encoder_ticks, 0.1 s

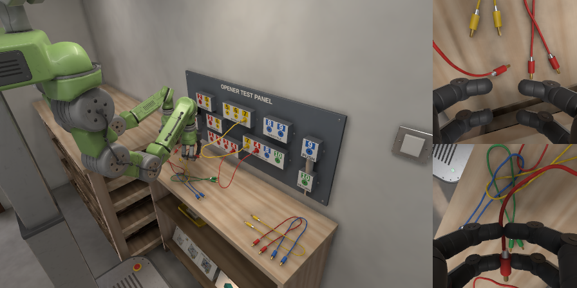R joints -20 5 31 82 106 164 93, 488 -51 138, 0 0 -100, 85 53 0, 0, tips 19 -8 130, 18 7 130, -18 12 130, -18 -11 130. L joints 4 8 41 57 130 135 104, 555 233 103, -1 0 -100, -93 36 1, 25, tips 18 20 131, 18 -20 131, -18 -20 131, -18 20 131. Torso joints 754. Base. Camera -58 -906 805, 54 67 -51, 75 -65 -6
1824,2110,2396,2983,3255,3912,3111,0,19,-8,130,18,7,130,-18,12,130,-18,-11,130,2097,2138,2509,2698,3525,3582,3235,25,18,20,131,18,-20,131,-18,-20,131,-18,20,131,754,0,0,2048

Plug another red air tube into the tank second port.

1844,2073,2419,2995,3238,3924,3097,0,19,2,124,18,-9,120,-18,-3,122,-18,3,122,2092,2172,2479,2685,3547,3553,3261,24,18,20,131,18,-20,131,-18,-20,131,-18,20,131,755,0,0,2048
